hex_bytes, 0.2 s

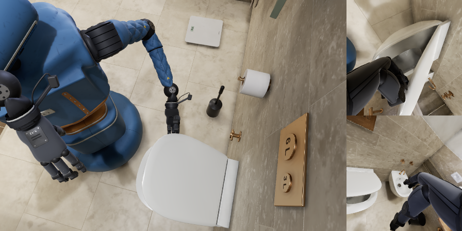R -275 578 128, 0 100 0, 50 0 -86, 96, tips 17 -13 122, 29 106 123, 6 107 125, -18 107 121. L 7 1018 298, 2 -21 -98, -1 -98 21, 0, tips 23 -42 81, 23 -44 123, 6 -44 75, -13 -40 67. Camera 1168, -1 93 37, 100 1 0

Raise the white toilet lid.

80F7F87FF8008007FE00080080080080080080080080080080080080092F9838C380597084BFFF8008008008037F1807800800800800800800
